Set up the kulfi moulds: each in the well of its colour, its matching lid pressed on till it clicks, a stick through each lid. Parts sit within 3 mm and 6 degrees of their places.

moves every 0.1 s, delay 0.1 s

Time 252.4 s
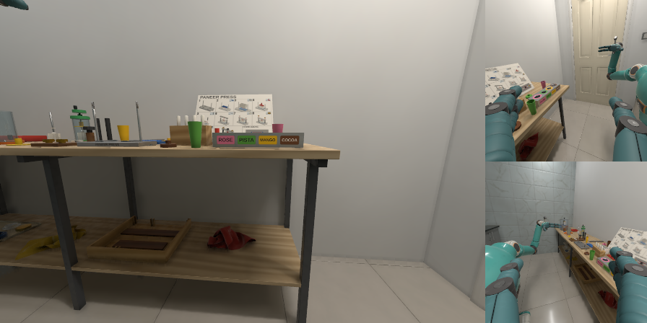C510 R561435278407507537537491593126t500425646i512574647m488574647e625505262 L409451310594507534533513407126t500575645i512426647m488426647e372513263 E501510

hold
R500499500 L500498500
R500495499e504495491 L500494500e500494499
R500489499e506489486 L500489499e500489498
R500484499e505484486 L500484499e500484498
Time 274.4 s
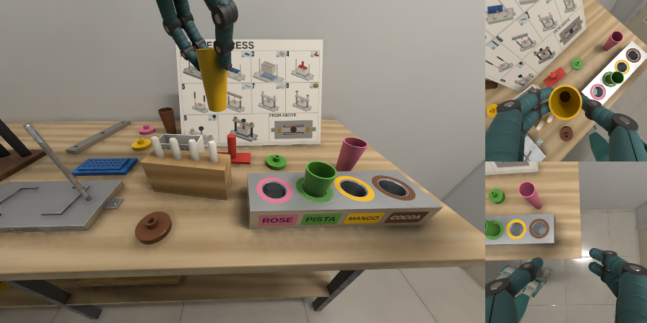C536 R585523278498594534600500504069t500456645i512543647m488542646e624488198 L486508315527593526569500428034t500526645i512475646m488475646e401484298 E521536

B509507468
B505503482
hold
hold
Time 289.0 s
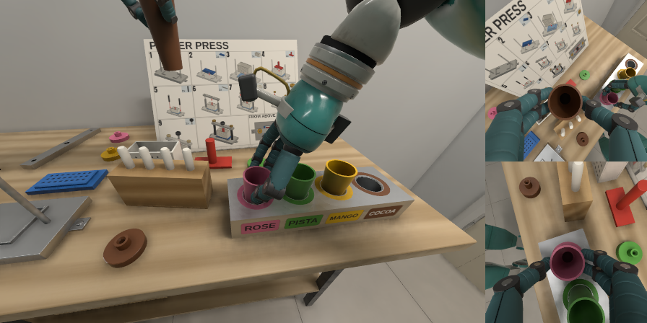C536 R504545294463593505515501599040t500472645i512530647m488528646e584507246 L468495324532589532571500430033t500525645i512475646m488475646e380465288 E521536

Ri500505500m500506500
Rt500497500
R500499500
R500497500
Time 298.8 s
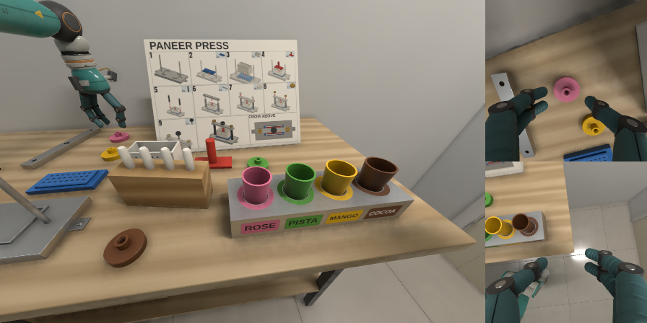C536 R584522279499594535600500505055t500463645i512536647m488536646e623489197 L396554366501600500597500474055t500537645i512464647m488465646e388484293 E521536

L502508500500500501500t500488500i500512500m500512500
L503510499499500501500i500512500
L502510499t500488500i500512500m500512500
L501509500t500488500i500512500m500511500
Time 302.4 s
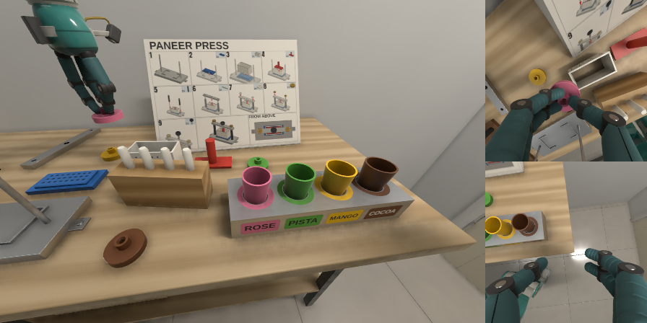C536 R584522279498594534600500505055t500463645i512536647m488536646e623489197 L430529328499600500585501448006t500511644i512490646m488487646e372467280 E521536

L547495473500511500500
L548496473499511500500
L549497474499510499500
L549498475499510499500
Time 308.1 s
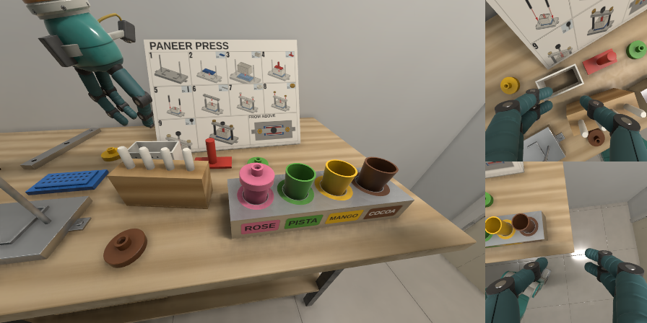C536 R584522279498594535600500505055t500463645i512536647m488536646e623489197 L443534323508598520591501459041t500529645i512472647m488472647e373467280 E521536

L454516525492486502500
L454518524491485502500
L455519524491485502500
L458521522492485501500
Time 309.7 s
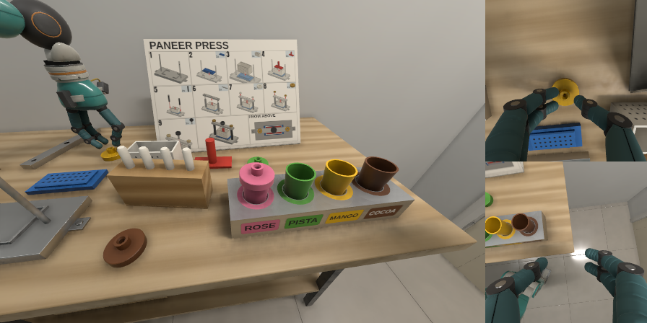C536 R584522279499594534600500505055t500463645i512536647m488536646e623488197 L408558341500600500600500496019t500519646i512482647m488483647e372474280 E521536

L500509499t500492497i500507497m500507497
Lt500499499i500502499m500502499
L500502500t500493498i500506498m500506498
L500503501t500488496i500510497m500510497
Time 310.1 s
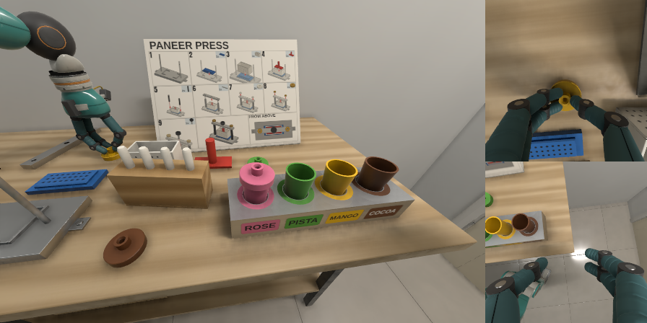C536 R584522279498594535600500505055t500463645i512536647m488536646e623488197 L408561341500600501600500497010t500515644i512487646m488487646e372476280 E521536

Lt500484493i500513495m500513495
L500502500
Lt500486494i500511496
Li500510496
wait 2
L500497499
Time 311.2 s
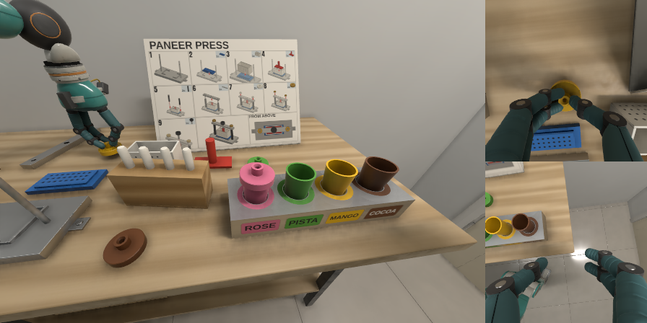C536 R584522279498594534600500505055t500463645i512536647m488536646e623488197 L408555341500600501600500497006t500512644i512490645m488489646e372474280 E521536

L521463492505504500500
L531466488507507499500
L539469485509509499500
L543473483510510499500
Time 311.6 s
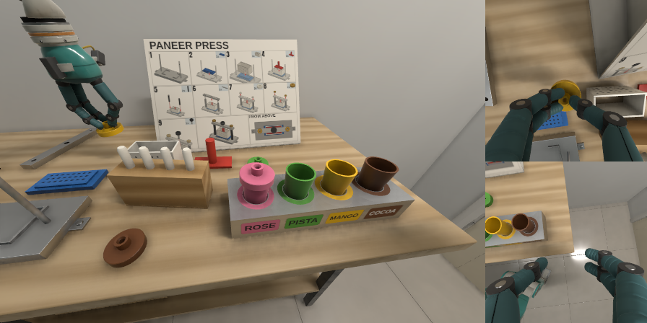C536 R584522279499594534600500505055t500463645i512536647m488536646e623488197 L419540337501600509599500489006t500512644i512490645m488489646e370466277 E521536

L545476482510510498500
L545477482510510497500
L545478482509510497500
L546480482508510498500
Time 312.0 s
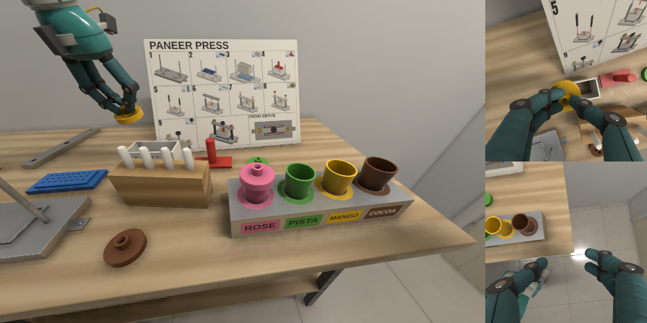C536 R584522279499594534600500505055t500463645i512536647m488536646e623488197 L439529329506597525596500474006t500512644i512490645m488489646e370463277 E521536

L547482483506510498500
L548484483504510498500e523509524
L549487482502511498500
L549490482500511499500
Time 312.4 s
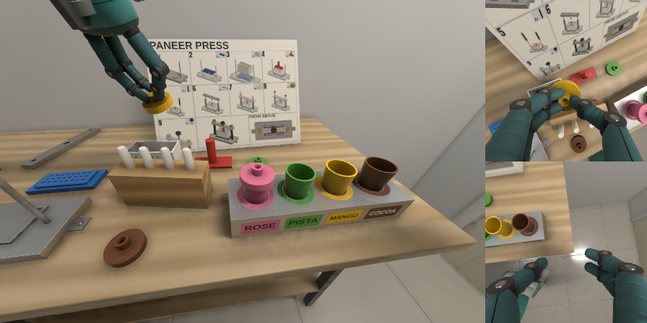C536 R584522279499594535600500505055t500463645i512536647m488536646e623489197 L460521322513594531591501459006t500512644i512490645m488489646e378467286 E521536

L550494482498510501500
L551497483496510502500
L551500482494511503500
L550504482493511504500
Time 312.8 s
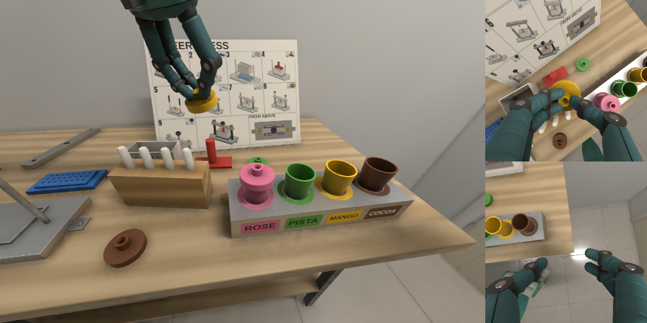C536 R584522279499594534600500505055t500463645i512536647m488536646e623489197 L482519313516595525583500445006t500512644i512490645m488489646e396473299 E521536

L550507483493511505500
L550510483492511506500
L550512483492510507500
L550514483493510507500
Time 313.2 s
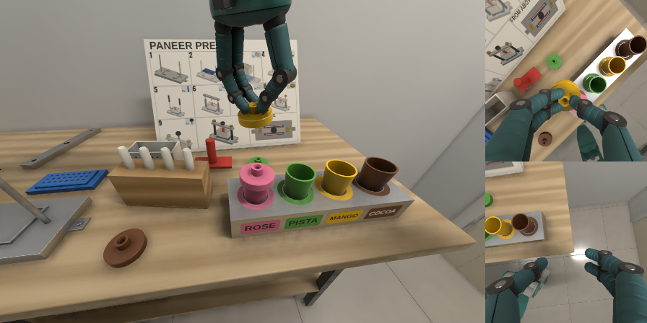C536 R584522279499594534600500505055t500463645i512536647m488536646e623489197 L504522305510599511573500432006t500512644i512490645m488489646e422477307 E521536

L550514483494511507500
L548513483495510506500
L545512484496509504500
L534510488498507502500
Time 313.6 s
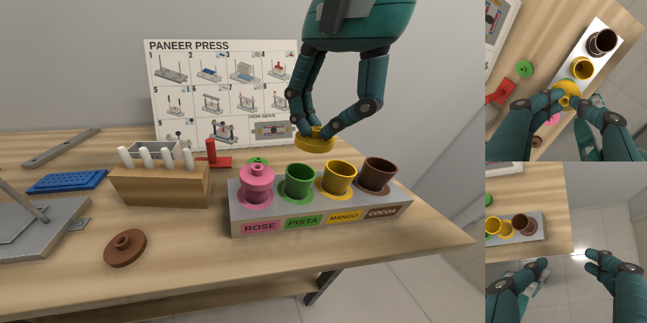C536 R584522279499594534600500505055t500463645i512536647m488536646e623489197 L526528297501600502561501421006t500512644i512490645m488489646e449479307 E521536

L521506492499505500500
L510503496
hold
hold
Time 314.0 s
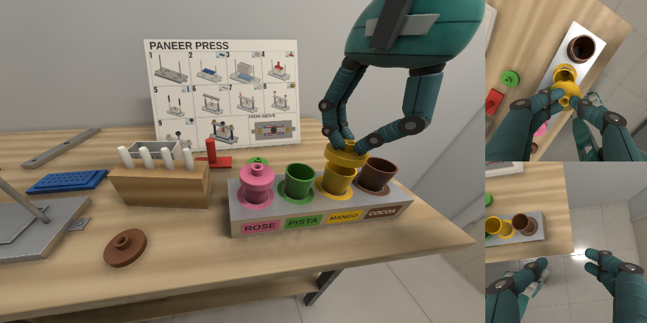C536 R584522279499594534600500505055t500463645i512536647m488536646e623489197 L534531294500600500556500417006t500512644i512490645m488489646e460479304 E521536

hold
L505507505501500501500
L509514509
L508515508
L505513505
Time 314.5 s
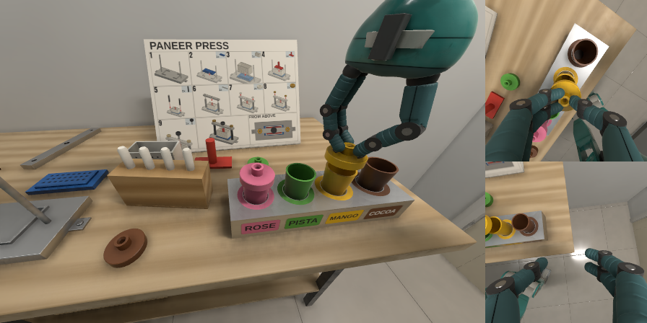C536 R584522279499594534600500505055t500463645i512536647m488536646e623489197 L536534296499600501556501417006t500512644i512490645m488489646e462480303 E521536

L502511502
L500511500
L500510500501500500500
L500509500
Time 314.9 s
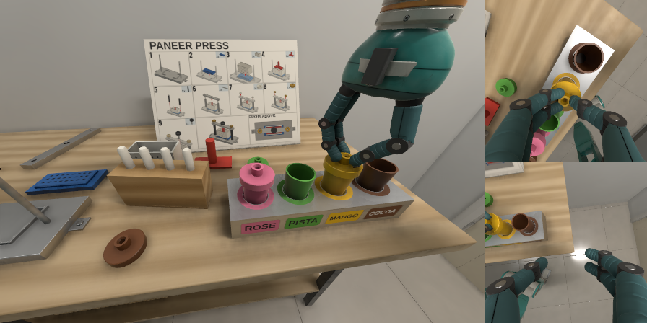C536 R584522279499594534600500505055t500463645i512536647m488536646e623489197 L537539297499600501556501417006t500512644i512490645m488489646e463483302 E521536

L500509500
L499511501
L499511501
hold
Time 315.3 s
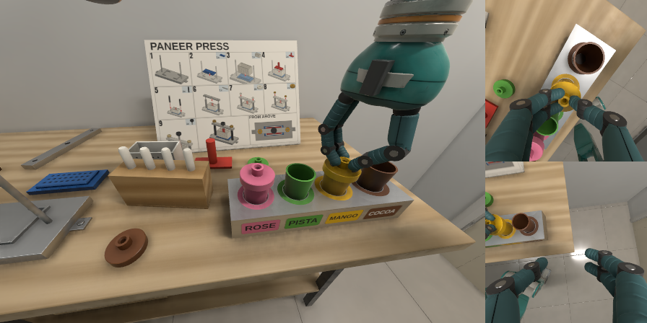C536 R584523279499594534600500505055t500463645i512536647m488536646e623489197 L538541298500600502556502417006t500512644i512490645m488489645e463484302 E521536

hold
hold
L498504501t500490496i500508497m500509497
L498498501t500497499i500503499m500503499
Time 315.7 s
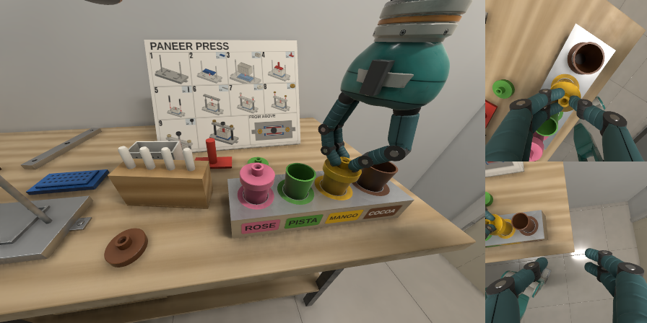C536 R584523279498594534600500505055t500463645i512536647m488536646e623489197 L538540297499600501556501417006t500512644i512490645m488489645e463484302 E521536

L499497502t500501500i500499500m500499500
Lt500502500i500498500m500498500
L500498500500500500500t500503500i500497500m500497500
Lt500504500i500496500m500496500
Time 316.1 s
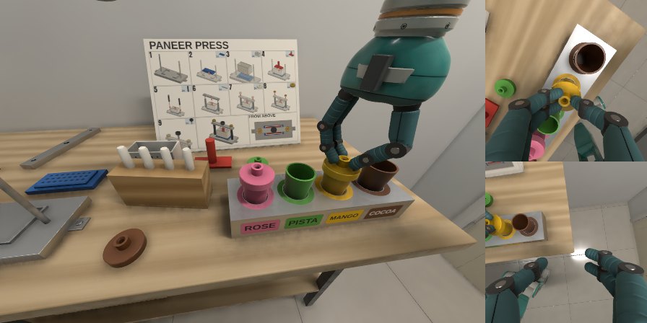C536 R584522279499594535600500505055t500463645i512536647m488536646e623488197 L537539298499600501556502417011t500515644i512488646m488486646e463483302 E521536

Lt500506500i500493500m500494500
Lt500504501i500494501
Lt500505501i500494501m500495501
L500499500t500510501i500490501m500490501
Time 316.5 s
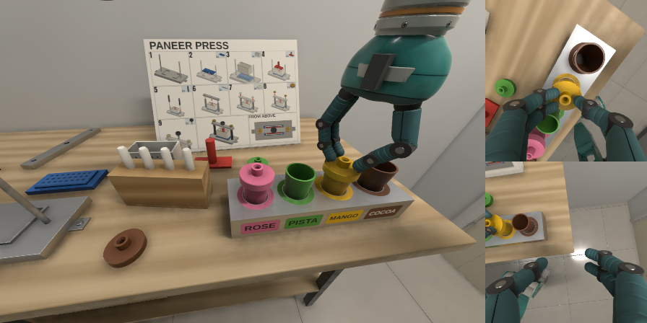C536 R584522279499594535600500505055t500463645i512536647m488536646e623488197 L537539298499600501556502417022t500520645i512481646m488481646e463483302 E521536

L500496500i500491500
L498485502
L494477506
L483482517500499500500
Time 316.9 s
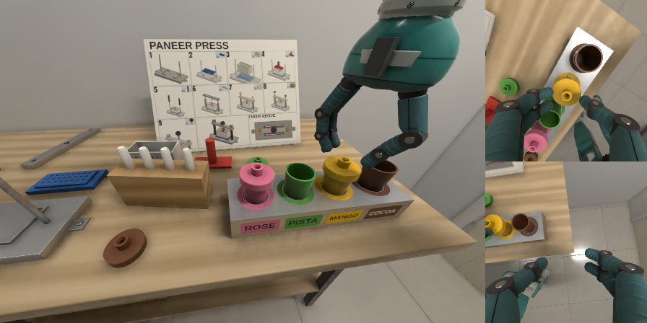C536 R584522279498594535600500505055t500463645i512536647m488536646e623489197 L537535298499600502556502418040t500529645i512473646m488472647e463481302 E521536

L471492529500497500500
L466505535499497500500
L466515535499497500500
L469524533
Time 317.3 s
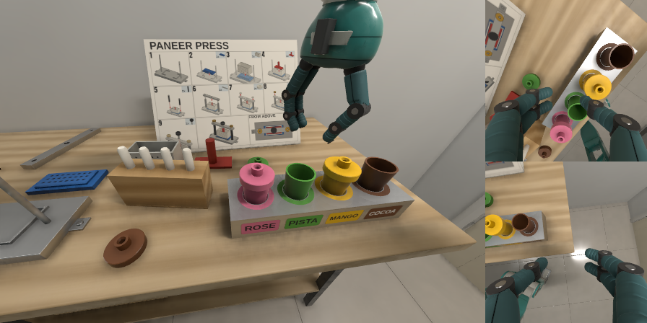C536 R584522279498594535600500505055t500463645i512536647m488536646e623489197 L524533311499600501559501420041t500529645i512472646m488472647e452478306 E521536

L471530531500498500500
L473533528500498500500
L476533525500498499500
L482527520
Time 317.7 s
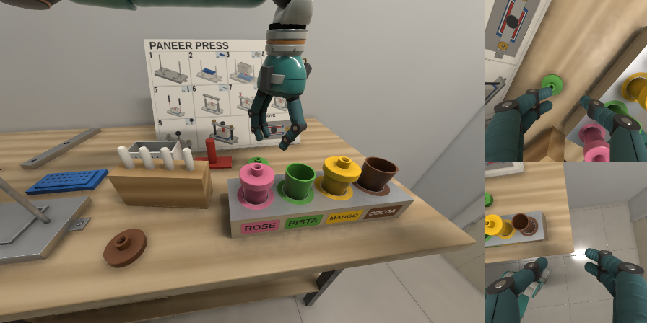C536 R584522279498594535600500505055t500463645i512536647m488536646e623489197 L512546324499600500562500422041t500529645i512472646m488472647e440484307 E521536

L487519514501499500500
L494510506
hold
L500500500
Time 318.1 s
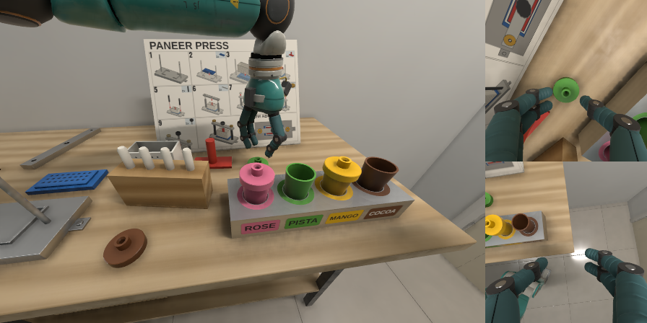C536 R584522279499594535600500505055t500463645i512536647m488536646e623489197 L507553329500600501563501422041t500529645i512472646m488472647e436488306 E521536

hold
L500501500t500496500i500504500m500505500
L500508498499499500500t500488500i500512500m500512500
L500516497t500488500m500512500
L500519498t500488500i500512500m500513500
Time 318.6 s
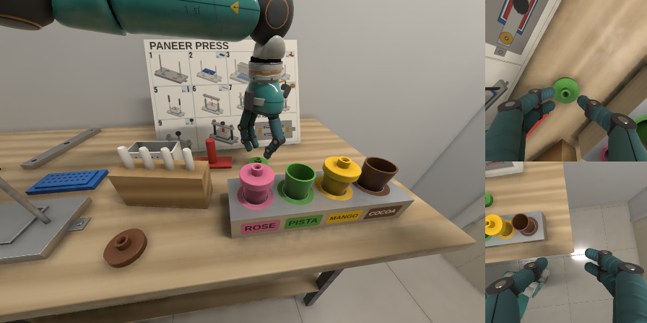C536 R584522279499594535600500505055t500463645i512536647m488536646e623489197 L507556328500600500564500423028t500523646i512478647m488478647e436488306 E521536

L500517499t500498499i500501499m500502499
L500510499t500493497i500506498m500506497
Lt500498500i500502500m500501500
L500502500t500493498i500505499m500506499
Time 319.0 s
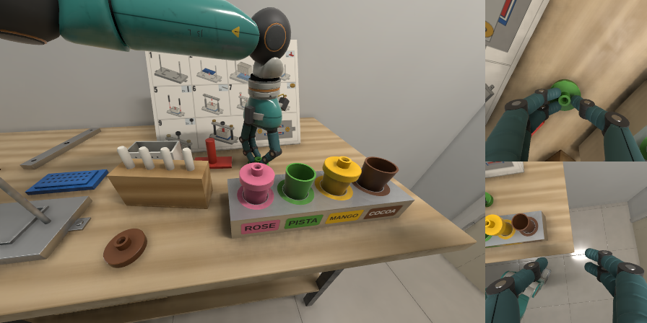C536 R584522279498594534600500505055t500463645i512536647m488536646e623489197 L507561328500600500564500423012t500514644i512485645m488486645e437492305 E521536

L500503500t500489496i500508497m500510497
L500504500t500485493i500512495m500513495
hold
hold
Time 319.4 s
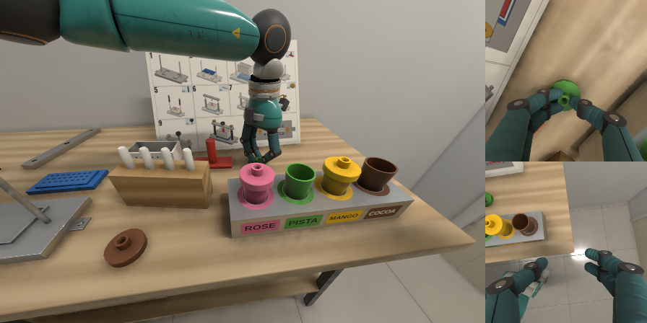C536 R584522279499594535600500505055t500463645i512536647m488536646e623489197 L507562328500600500564500423007t500512644i512487645m488489645e437492305 E521536

L499498500e499503500
L499492500
L500480500t500490496i500508497m500508497
L501469498t500492497i500507498m500506498
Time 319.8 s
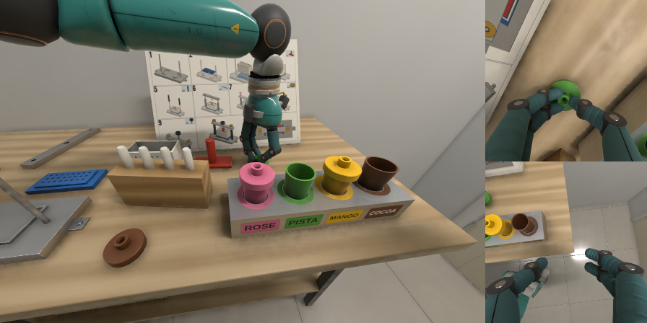C536 R584522279498594534600500505055t500463645i512536647m488536646e623488197 L507559328500600500564500423006t500512644i512487645m488490645e436492305 E521536

L502465493500501500500
L503462488499502500500
L505460480500505500500
L507461471500507500500
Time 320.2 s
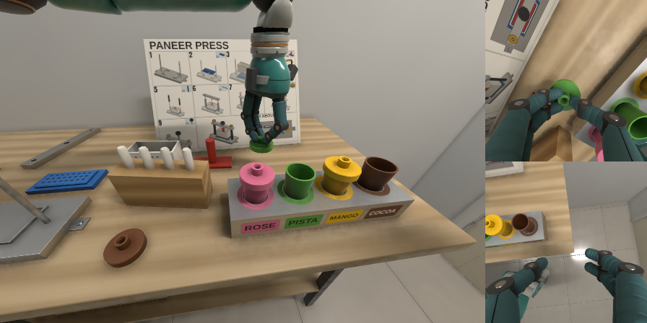C536 R584522279499594535600500505055t500463645i512536647m488536646e623488197 L508543324500600500562500421007t500512644i512487646m488489645e435485307 E521536

L509466464500508500500
L511474460499509501500t500489496i500509497m500508497
L512486456499510501500t500488495i500510497m500509497
L512496455500510500500t500490496i500509497m500508497
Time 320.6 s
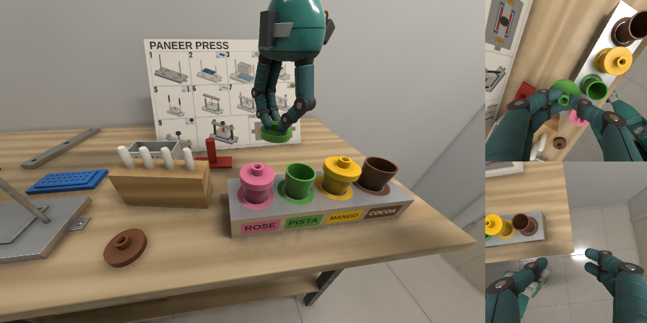C536 R584522279498594534600500505055t500463645i512536647m488536646e623488197 L512530308500600500551500414007t500512644i512487646m488489645e437478308 E521536

L509502463500508500500
L506503475499506500500
L503502488
L501501496
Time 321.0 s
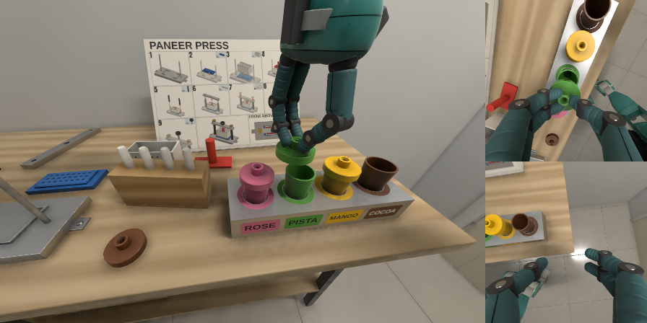C536 R584522279498594534600500505055t500463645i512536647m488536646e623489197 L516530294500600500541500409007t500512644i512487646m488489646e442479308 E521536

hold
hold
L506508502501500499500
L511516504502500499500
L510517503502500499500
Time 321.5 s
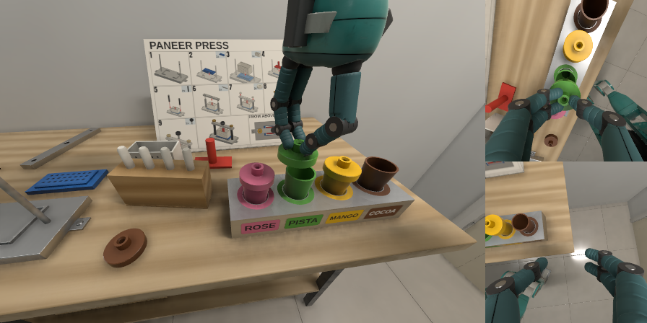C536 R584522279499594535600500505055t500463645i512536647m488536646e623488197 L517531294501600500541500409007t500512644i512487646m488489646e443480307 E521536

L506513502
L502511501
L500511501
L500510501
